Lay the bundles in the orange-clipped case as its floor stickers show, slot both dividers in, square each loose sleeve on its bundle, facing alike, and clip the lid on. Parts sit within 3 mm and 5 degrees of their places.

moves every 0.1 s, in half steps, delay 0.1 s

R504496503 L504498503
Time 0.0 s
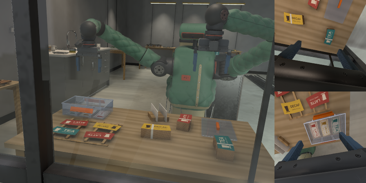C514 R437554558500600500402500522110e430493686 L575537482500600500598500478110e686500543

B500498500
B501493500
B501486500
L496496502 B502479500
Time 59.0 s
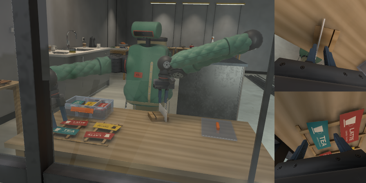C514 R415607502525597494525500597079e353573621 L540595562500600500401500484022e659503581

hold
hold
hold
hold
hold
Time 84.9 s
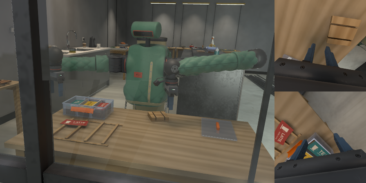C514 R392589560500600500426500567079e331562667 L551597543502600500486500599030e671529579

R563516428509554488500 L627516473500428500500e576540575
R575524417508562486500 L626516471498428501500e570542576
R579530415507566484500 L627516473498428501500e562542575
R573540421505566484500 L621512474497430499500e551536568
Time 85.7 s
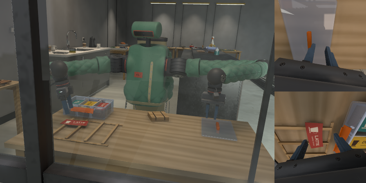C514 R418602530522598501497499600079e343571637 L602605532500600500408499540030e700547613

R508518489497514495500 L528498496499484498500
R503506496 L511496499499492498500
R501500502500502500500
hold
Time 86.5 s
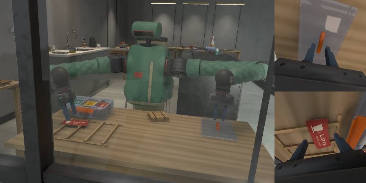C514 R421607526525597498511500599079e344574635 L610605530500600500403500525030e702549617

R496498505 L495496503
R495498503
hold
hold
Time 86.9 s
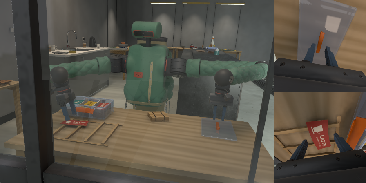C514 R421608526525597498511500599079e344574636 L609605530500600500403500526030e702549617

R499500503
R499508503
R499518503
R499522503
R499522503497500499500
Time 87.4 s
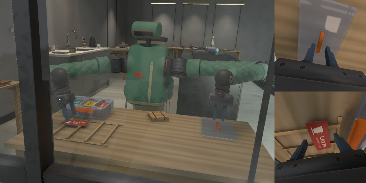C514 R421610527525597498511500599079e344575636 L609605530500600500403500526030e702549617

R499520503
R499516503e503504496
R501510502
R501504502
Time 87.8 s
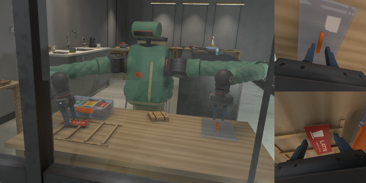C514 R421615527526597497511501599079e343576637 L609605530500600500403500526030e702549617

hold
R498498501500500500482
hold
hold
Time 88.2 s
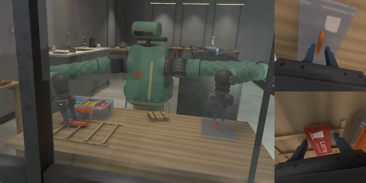C514 R421616527526597497511501599073e343576637 L609605530500600500403500526030e702549617

hold
R499494503
R499476503
R500450504500496500500
R508420514500480504500
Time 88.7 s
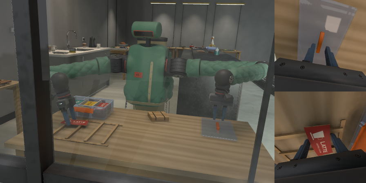C514 R421614527526597497511500599065e343576637 L609605530500600500403500526030e702549617

R517402527499460507500
R531408544500444512500
R542424559499432514500e514466472
R553444567496426514500e513470474
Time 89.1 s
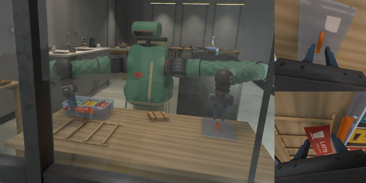C514 R425596532521598502485501599065e345569633 L609605530500600500403500526030e702549617

R558460571495426512500e512480477
R560474574493426513500e512488480 Le494494490
R560484574492428511500e511490483
R564494574490426510500e507490487
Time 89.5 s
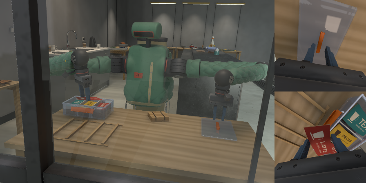C514 R437588546508600506436501577065e346563630 L609605530500600500403500526030e702549617

R560508572490430508500e504478491
R554512559491440505500e503478494
R541512546492454502500e505492493
R525512529496470500500
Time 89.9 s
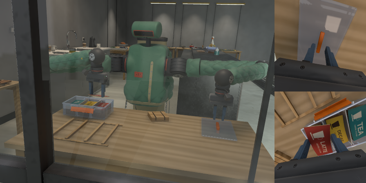C514 R449588560500600500407500537065e347558629 L609605530500600500403500526030e701548617

R511508517497482499500
R504502507
R500500504
L499496503
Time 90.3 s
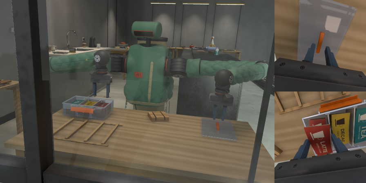C514 R453590564500600497402500522065e347559629 L609605530500600500403500526030e701548616

hold
R499500503
R499508503 L499506503
R498518501 L499516503
R500526500 L501524502
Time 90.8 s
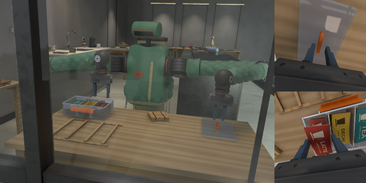C514 R453591564500600498402500522065e347560629 L609606530500600500403500526030e701548617

R500526500 L501524502
R500522500 L499522503
R499518503 L499520503
R499510503 L499516503
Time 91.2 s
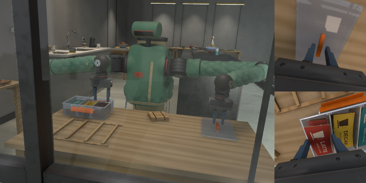C514 R453597564500600498402500522065e347563629 L610611530500600500403500526030e702550616

R499504503500500500509 L499510503
L499504503
R499500503500500500510 L499502503498500501470
R498498501500500500505
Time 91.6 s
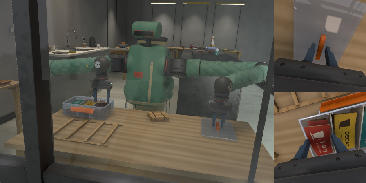C514 R454599564500600498402500522065e347564629 L610615530500600500403500526030e702550616

hold
hold
hold
hold
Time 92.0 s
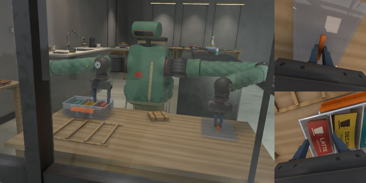C514 R453599564500600498402500522070e347564629 L610615530500600499403500526013e702551617

R497494504 L497492502
R489478501 L492476502500502500500
R476460497500500500460 L481458506500506500500
R443452488500500500460 L451444516500512500500
R409456480500500500460e473482550 L419442522500520500500e468464447
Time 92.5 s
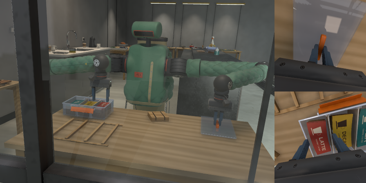C514 R451595563499600498402500522070e346562630 L608611530500600500404500527013e701550616

R382466474500500500469e466488562 L394448527500526500500e454452430
R374480472e470496560 L386460529502528499500e445450421
R373488470 L381468532500530500500e438454418
R373492470500500500500 L378474531500532500500e435456417
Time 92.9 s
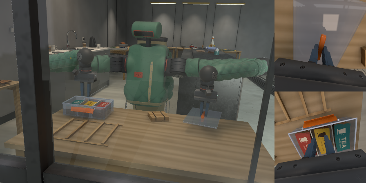C514 R429588558500600498402500522025e339559643 L588601535500600500410500543013e694541604

R376496470 L381480532501530502500e426458416
R373498470500500500500 L381482532501530502500e419456417
R374498471 L378484531500530500500
R380500473501500502500 L381486532500530500500
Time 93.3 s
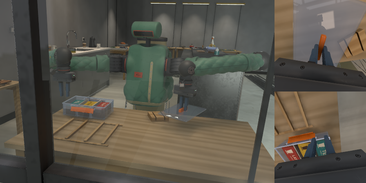C514 R402588550501600499402501522025e334559655 L562597541500600500422500563013e679531588

R398500477 L379488533501530502500e398468419
R421500482 L378488531499530503500e394468424
R450498489 L378490531498532501500e386470426
R474496494500500500500 L381490532500530500500e384476432
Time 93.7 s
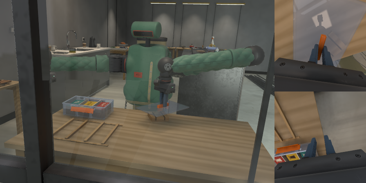C514 R380588545500600500402500522025e333560660 L536595548500600500438500579013e659523571

R492494498 L381492532501530502500e380482436
R500494500 L381492532501530502500e378488442
L381494532501530502500e374492446
L378494531498530501500e370496451
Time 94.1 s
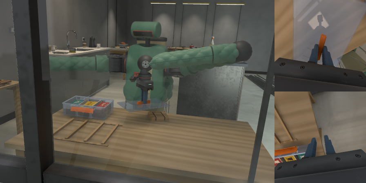C514 R376588544501600500402501522025e332560660 L510594554500600500457500590013e634518558

L380494530498530501500e369500458
L381496532501532502500e369502465
L382494531501530502500
L384496530499530503500
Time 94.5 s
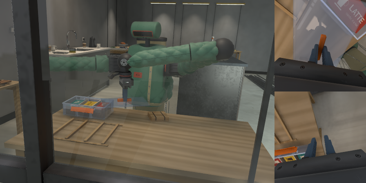C514 R376588544500600500402501522025e332560660 L483593560500600500479500598013e607516550

L381496532498530501500
L381496532498530501500e369512491
L381496532500530500500e370512497
L390496529501528502500e382518502
